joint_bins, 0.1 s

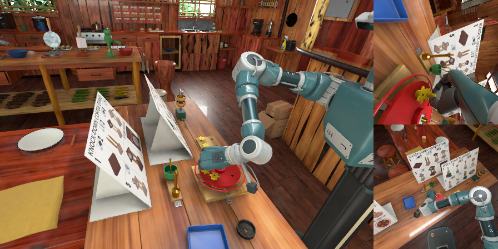R joints 103 2 -118 100 -123 93 -102, 527 34 84, 13 -62 -77, 98 20 0, 3, tips 15 33 124, 16 58 125, 6 44 67, -10 41 60, -22 40 54. Torso joints 688. Base. Camera 587 576 593, 3 -85 -52, -100 -6 4

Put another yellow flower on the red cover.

128 128 128 128 128 128 128 16 128 128 128 128 129 128 128 128 129 129 128 129 128 128 129 128 128 128 128
